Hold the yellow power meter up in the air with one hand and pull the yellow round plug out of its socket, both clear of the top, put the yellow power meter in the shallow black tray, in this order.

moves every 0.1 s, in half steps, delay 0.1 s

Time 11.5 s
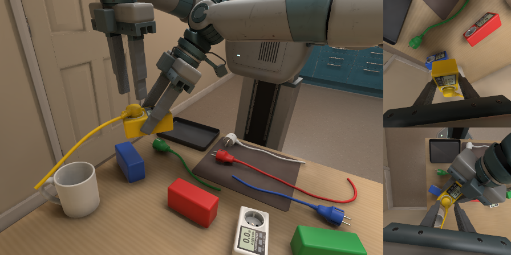C529 R471550370506600502580496440045e437489448 L474569372447583481534500406060e581501340

R500542504
R504538502
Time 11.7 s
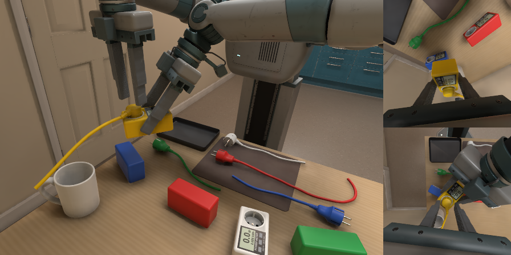C529 R470554370507600502580496440045e436492449 L474569372447583481534500406060e581501340

R505534504
R504530502
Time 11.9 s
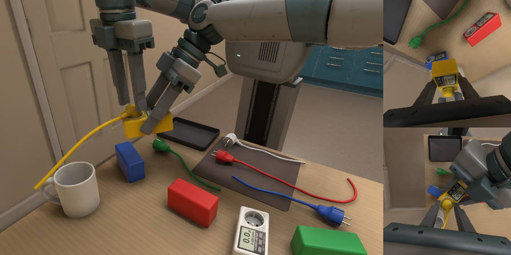C529 R470557371507600502580496440045e435494449 L474569372447583481534500406060e581501340

R504520502
hold
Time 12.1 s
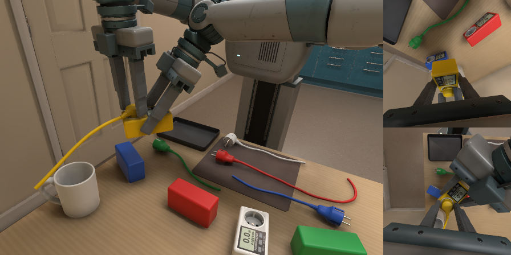C529 R471560371507600502580496440045e435495449 L474569372447583481534500406060e581501340

hold
R502500503500500500460 L501496502
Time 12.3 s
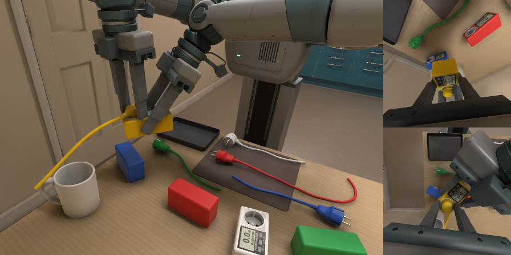C529 R471561371507600502580495440045e435496449 L474569372447583481534500406060e581501340

R501500502500500500460
R503500501499500498463
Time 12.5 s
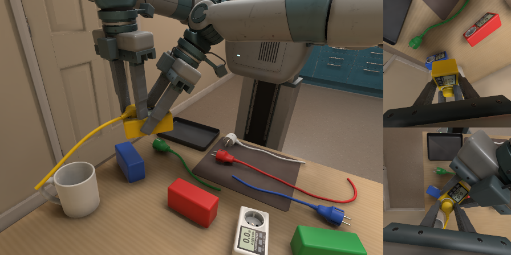C529 R471561371507600502580496440037e435496449 L474569372448583481534500406060e581501340

hold
hold
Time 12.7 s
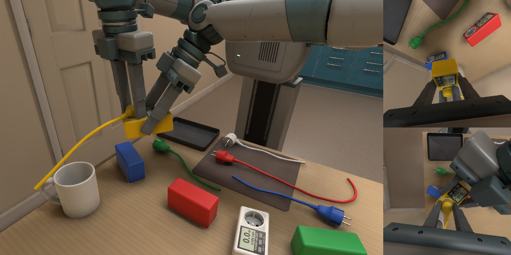C529 R471561371507600502580495440036e435496449 L474569372448583481534500406060e581501340

hold
R501492502
R501484502
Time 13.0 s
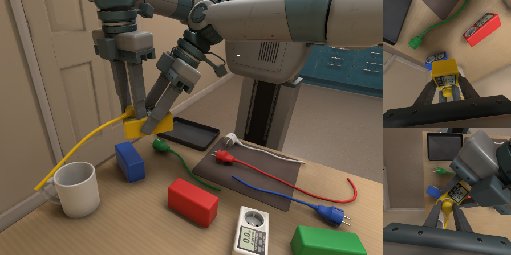C529 R471561371507600502580495440036e434496449 L474569372448583481534500406060e581501340

R501474502
R501466502e506480498
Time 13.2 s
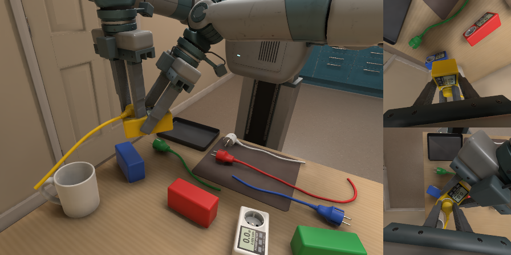C529 R470561371507600502580496440036e435496449 L474568372447583481534500406060e581501340

R501462502
R502456499
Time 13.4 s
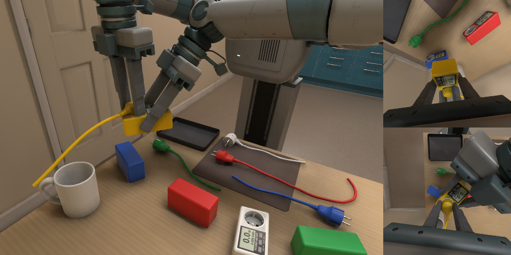C529 R470559371507600502580496440036e435495449 L474567372446582481534500406060e581500340

R502452499499500498500
R500448500
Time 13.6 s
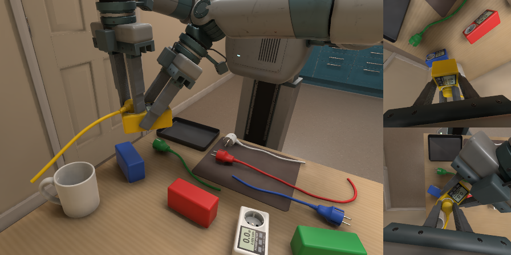C529 R470557371507600502580495440036e435493449 L474566372445581480534500406060e582500340

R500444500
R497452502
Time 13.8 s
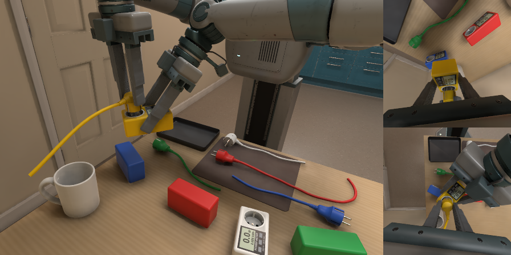C529 R470552370508600501580494440036e435491449 L474568372447583481534500406060e582501340

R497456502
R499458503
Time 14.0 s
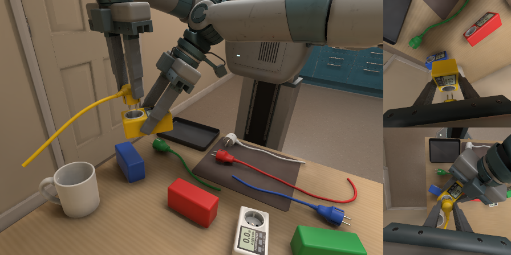C529 R470549370508600501580495440036e436489449 L474569372447583481534500406060e581501340

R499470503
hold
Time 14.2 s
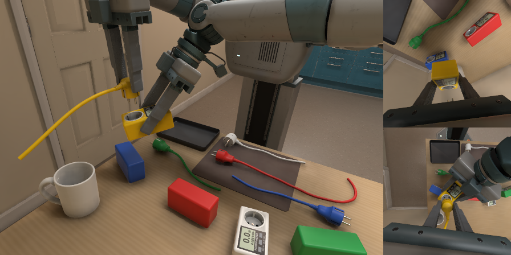C529 R470545370508600501580495440036e436487449 L474569372447583481534500406060e581501340

hold
hold
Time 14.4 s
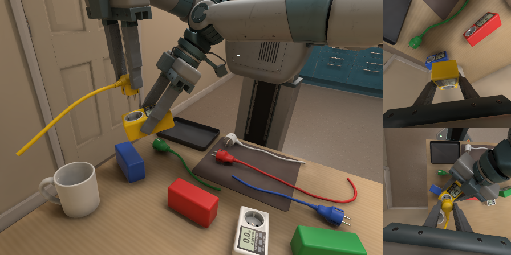C529 R469544370508600502580495440036e437487449 L474569372447583481534500406060e581501340

hold
R506510491501500502500 L507500515499504503500
R512524478 L513504528500512504500
